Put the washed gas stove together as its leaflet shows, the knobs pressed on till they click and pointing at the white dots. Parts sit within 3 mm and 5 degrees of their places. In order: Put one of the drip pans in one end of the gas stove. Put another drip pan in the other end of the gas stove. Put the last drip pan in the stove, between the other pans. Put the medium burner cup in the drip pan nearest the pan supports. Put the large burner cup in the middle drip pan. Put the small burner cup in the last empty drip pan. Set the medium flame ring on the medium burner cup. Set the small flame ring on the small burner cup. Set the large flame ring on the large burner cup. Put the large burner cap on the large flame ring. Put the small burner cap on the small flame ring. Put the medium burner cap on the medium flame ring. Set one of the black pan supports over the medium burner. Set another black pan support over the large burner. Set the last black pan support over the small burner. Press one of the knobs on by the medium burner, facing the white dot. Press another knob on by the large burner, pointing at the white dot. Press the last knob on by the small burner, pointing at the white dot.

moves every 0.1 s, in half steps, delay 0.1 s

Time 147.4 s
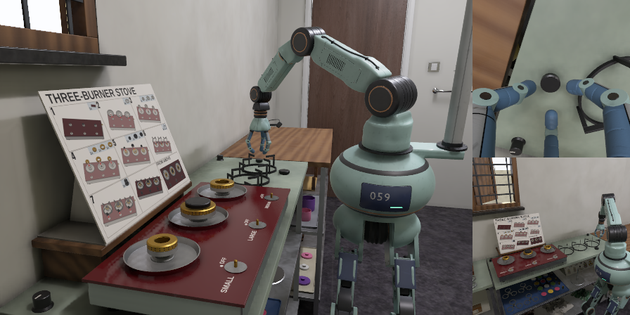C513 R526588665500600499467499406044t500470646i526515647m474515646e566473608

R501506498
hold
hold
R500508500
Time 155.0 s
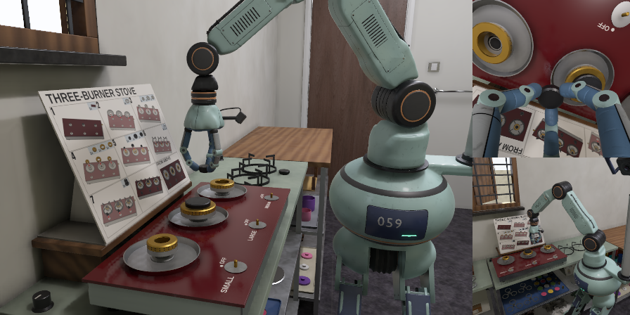C513 R481556467500600501467501406027t500478646i518510646m481511646e553445475

R477512401
R477512401
R477512401
R477514401
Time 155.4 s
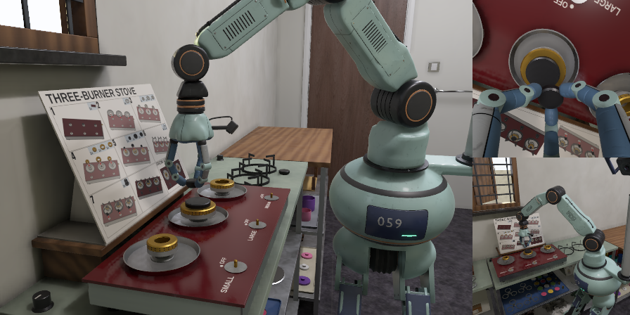C513 R476559445500600501467501406027t500478646i518510646m481511646e548453466

R477514399
R477514401
R476514402
R477516405
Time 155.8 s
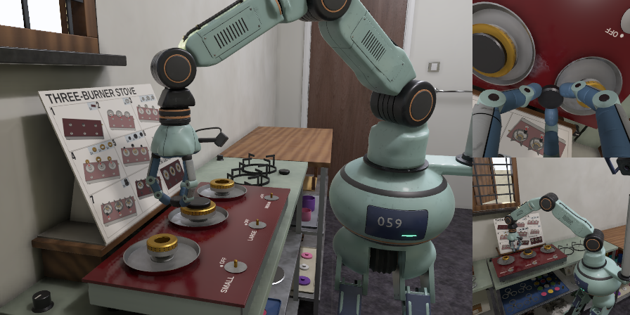C513 R471562423500600501467501406027t500478646i518510646m481511646e543464456

R480518415
R485520434
R491522462
R497522486
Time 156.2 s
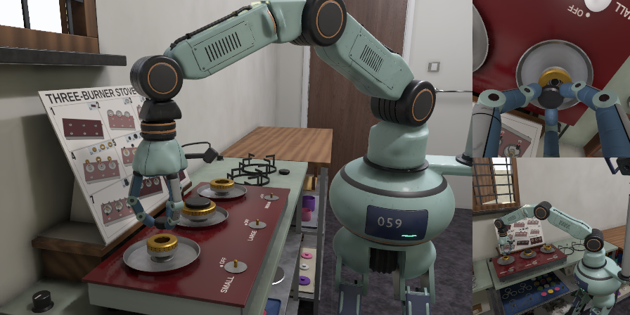C513 R468566408500600501467501406027t500478646i518510646m481511646e539475449

R499514497t500513494i486492493m514490493
hold
hold
hold
R499502502
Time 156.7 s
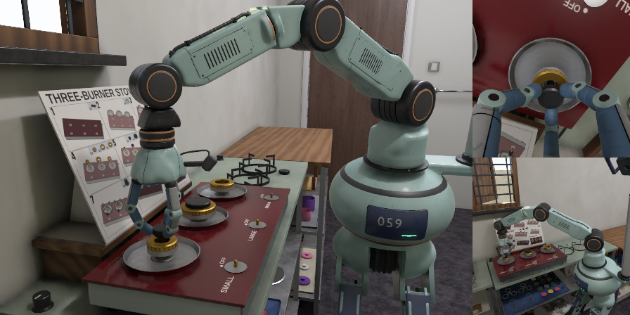C513 R468568408500600501467501406027t500478646i518510646m481511646e539476449

R499504502
R501506503
R501506503
R500508500
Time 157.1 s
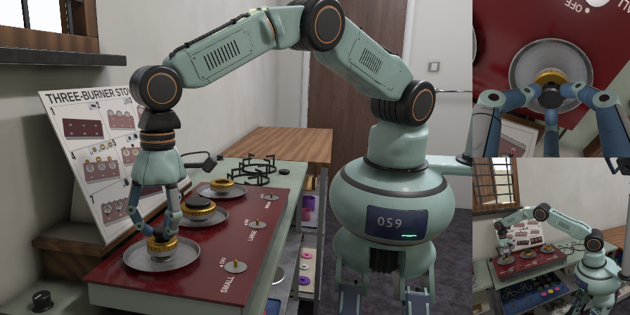C513 R468569409500600501467501406027t500478646i518510646m481511646e539476449

R498508499
R500508500
R500506500
R500504500t500506498i493496497m507495497
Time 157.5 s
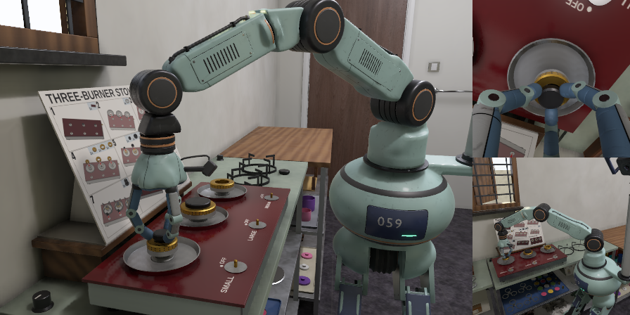C513 R468571409500600501467500406027t500478646i518510646m481511646e538477448

Rt500499500i499500500m501500500
Rt500498500i502501500m498501500
Rt500496500i504502500m497502500
Rt500494500i507504500m495503500
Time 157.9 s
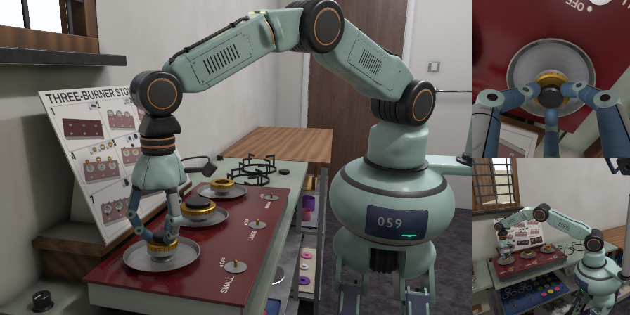C513 R468571408500600500467500406031t500476646i520511646m479512647e538477448

Rt500494500i507505500m495503500
Rt500497500m496502500
hold
Ri501500500
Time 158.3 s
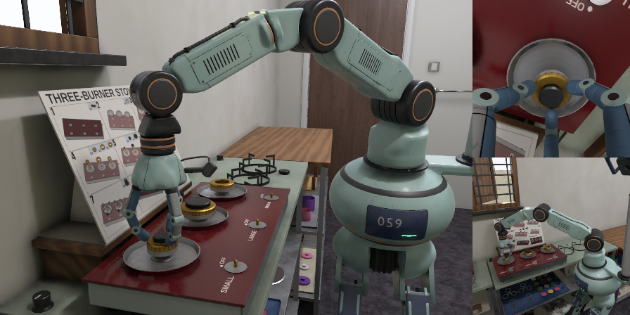C513 R468571409500600501467500406044t500470646i526515646m474515646e538477448

Ri499499500
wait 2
R500484500
R505468504
R522462520
R544466536t500494500i505503500m495503500
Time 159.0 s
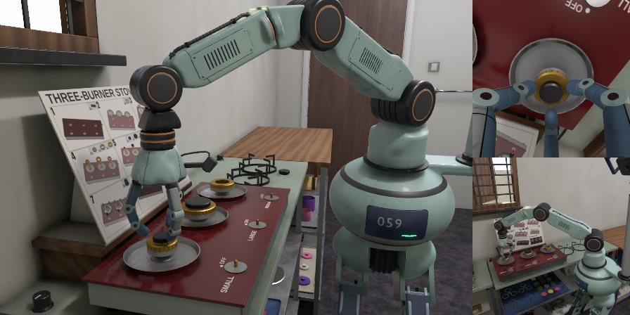C513 R469567409500600500467500406044t500470646i526515646m474515646e541472450

R561478558500498500500
R568492572i505503500
R567502580501498498500
R564506588501496498500
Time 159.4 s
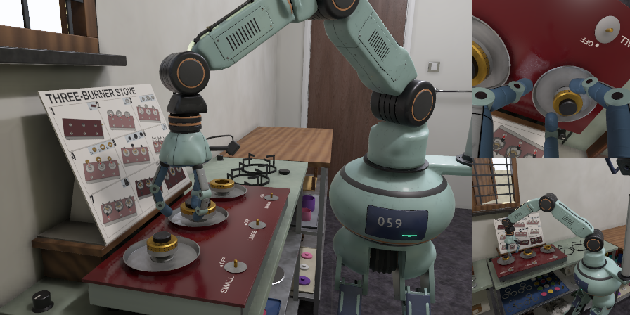C513 R482563423499600500468500405055t500465646i531518646m469518647e551455457

R559508590
R557510591501496498500
R554512592
R551512593503496499500
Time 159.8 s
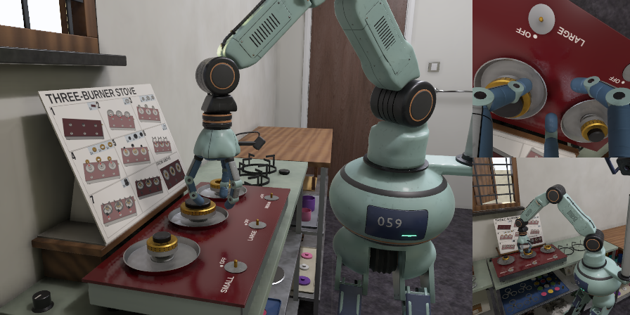C513 R495565443500600499471499404056t500464646i531518646m469518647e558445466

R548510596
R546510596500496500500
R544512597500496500500
R541512598503496499500
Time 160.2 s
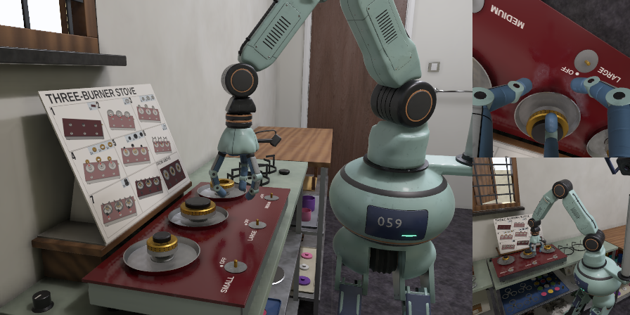C513 R505568464499600499474499404056t500464646i531518646m469518647e563439474

R539510597503496499500
R539510599503496499500
R538512601503496499500
R538512601503496499500
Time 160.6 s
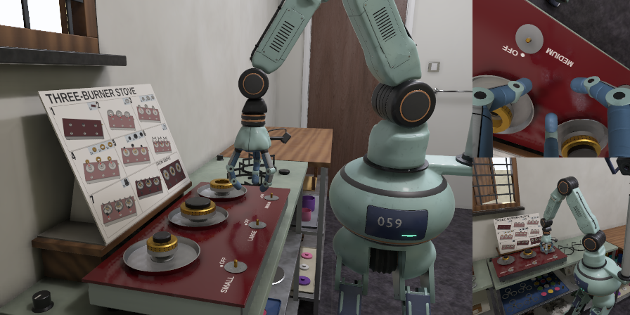C513 R514570485500600499477499403056t500464646i531518646m469518647e564436483

R535512602502496501500
R535512602502496501500
R533512601503496499500
R532512605503496499500
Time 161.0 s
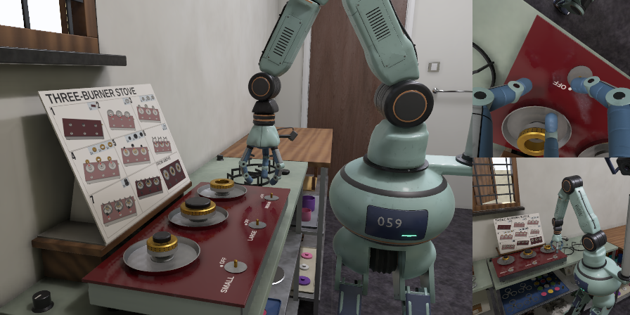C513 R520572505499600499479499402056t500464646i531518646m469518647e564435490

R532512605503496499500
R530510604503494499500
R530512604
R527512605503496499500
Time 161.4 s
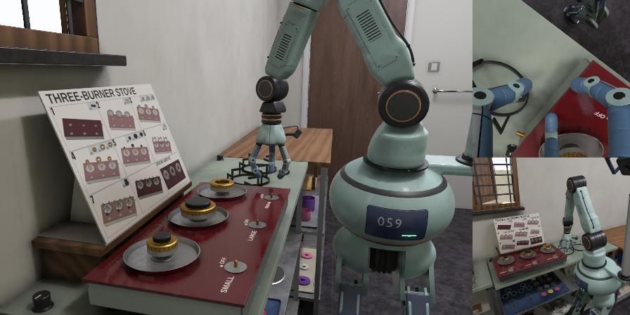C513 R528575530500600499483499401056t500464646i531518646m469518647e563437506

R527512605503496499500
R527512605503496499500
R527510607502496501500
R525510606502496501500
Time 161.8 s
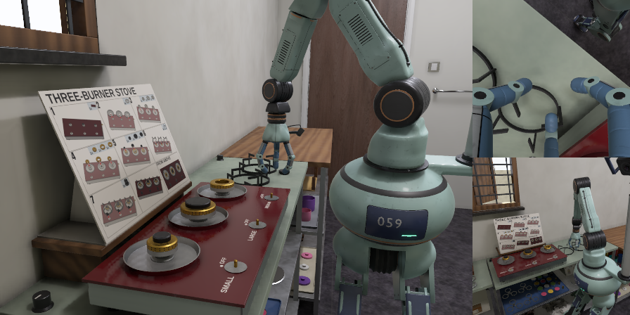C513 R534577552500600499486499401056t500464646i531518646m469518647e563440521

R525512606503496499500
R526512605503496499500
R525512606
R524512608503498499500
